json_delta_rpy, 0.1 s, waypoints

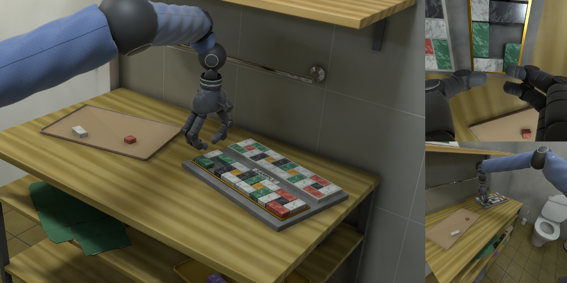R 960 -344 64, 0 0 -100, -98 18 0, 26, tips 0 -25 159, 15 23 160, -15 23 160. Base. Camera -149 -1284 793, 69 57 -44, 66 -75 5

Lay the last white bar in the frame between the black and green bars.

{"arm": {"position": {"x": -10.0, "y": 29.2, "z": 1.3}, "rotation": {"roll": 0.0, "pitch": 0.4, "yaw": -0.2}, "thumb": {"thumb_x": 0.0, "thumb_y": -0.3, "thumb_z": 0.0}, "index": {"index_x": 0.0, "index_y": -0.4, "index_z": -0.1}, "middle": {"middle_x": 0.0, "middle_y": -0.4, "middle_z": -0.1}}, "base": {"forward": 0.0, "left": -0.1, "turn_left": 0.0}}
